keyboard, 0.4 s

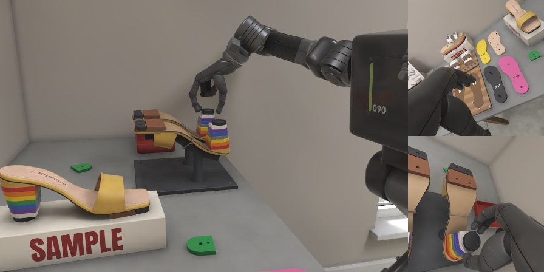R 14 176 926, -2 100 0, -94 -1 33, 43, tips 15 18 125, 24 75 125, 6 76 125, -10 40 66, -21 39 60. L 273 28 383, 0 100 0, 94 0 33, 96, tips 15 12 123, 21 -106 124, 4 -106 125, -13 -107 122, -28 -104 102. Base. Camera 343, 0 27 96, 100 -1 0

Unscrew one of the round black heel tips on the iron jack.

R> a2 f1 s1 e28 x13 thumb 0 8 0 index 0 -6 0 middle 1 -7 0 L> a1 f1 s1
